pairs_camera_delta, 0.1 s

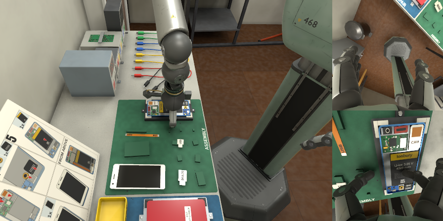R 19 15 785, -3 54 84, -3 -84 54, 60, tips 0 -39 136, 23 102 129, 0 39 133, -23 100 132. L 333 117 399, -3 64 76, -57 -64 52, 126, tips 0 76 145, 23 -74 147, 0 -74 147, -23 -74 147. Base. Camera 625, 3 -65 -76

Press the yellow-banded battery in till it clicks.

R: position x=+1 y=+6 z=+8 rotation rx=-1.3 ry=+0.3 rz=-0.2 grip=-1 thumb thumb_x=+0 thumb_y=+0 thumb_z=+1 index index_x=+0 index_y=+0 index_z=+0 middle middle_x=+0 middle_y=-2 middle_z=+7 ring ring_x=+0 ring_y=+4 ring_z=-4 | L: position x=-1 y=+1 z=+0 rotation rx=+0.0 ry=+0.1 rz=-0.1 | base forward=+0 left=+0 turn_left=+0.0
